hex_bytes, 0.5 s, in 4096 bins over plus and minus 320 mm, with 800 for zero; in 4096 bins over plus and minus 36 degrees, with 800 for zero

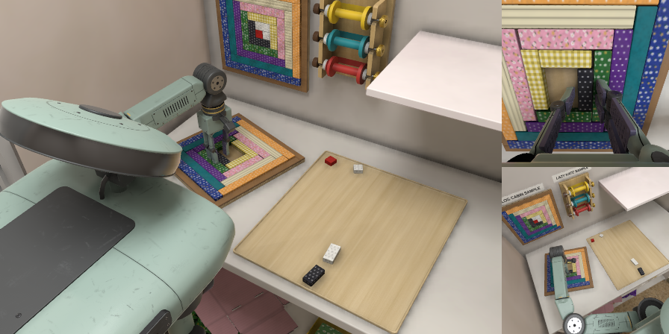R -147 898 1180, 0 100 0, -79 0 -61, 35. Base. Camera 939, -4 63 78, 100 6 0

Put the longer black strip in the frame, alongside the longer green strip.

82680879F8017FC7B8B5B800800800
